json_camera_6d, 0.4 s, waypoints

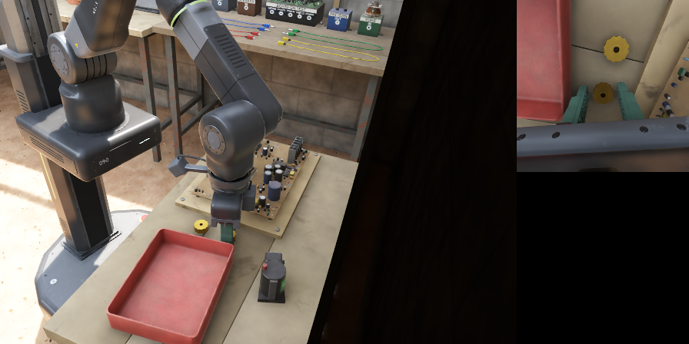R -56 117 714, -6 80 60, 5 -60 80, 38. Camera 1375, 6 -80 -59
{"arm": {"position": [-0.056, 0.117, 0.714], "rotation": [-0.997, -0.082, 0.006, 0.054, -0.600, 0.798], "gripper": 0.038}}

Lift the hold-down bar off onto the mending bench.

{"arm": {"position": [-0.055, 0.094, 0.699], "rotation": [-0.998, -0.045, -0.033, 0.001, -0.600, 0.800], "gripper": 0.032}}
